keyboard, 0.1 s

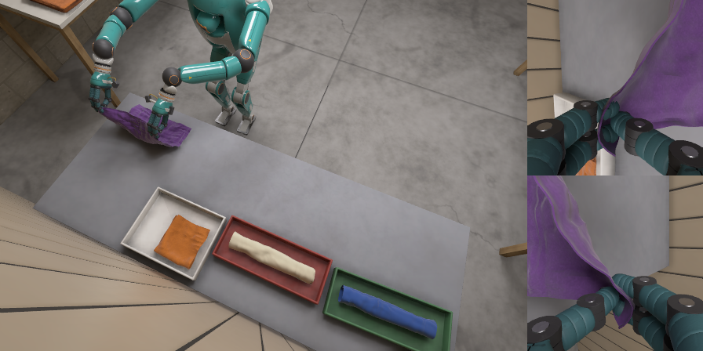R -664 948 737, -22 68 -70, -30 -73 -61, 0, tips 0 -6 146, 12 4 147, -12 4 148. L -415 949 616, -39 68 -62, 31 73 61, 0, tips 0 5 146, 12 -5 148, -12 -4 147. Base. Camera 1116, 2 91 42, 100 -2 0

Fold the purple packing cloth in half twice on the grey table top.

R> d1 f3 w2 L> d2 f3 w1
